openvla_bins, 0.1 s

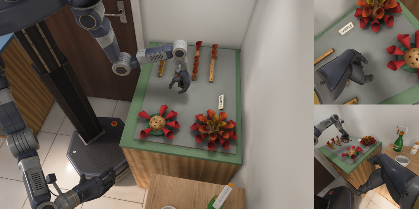R -234 269 909, -1 -17 99, 98 -21 -3, 96, tips 15 -12 123, 21 106 124, 4 106 125, -13 107 122, -28 104 102. L 97 -80 1220, -49 54 68, -86 -44 -27, 26, tips 15 -18 125, 15 -75 126, 7 -43 74, -10 -40 66, -21 -40 59. Base. Camera 1066, -5 -56 -83

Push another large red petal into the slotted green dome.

128 128 128 128 128 128 255 128 128 128 128 128 128 128 128 128 128 128 128 128 128 128 135 114 135 133 141 130 70 128 128 128 128 128 128 128 128 128 128 128 128 128 128 128 128 128 128
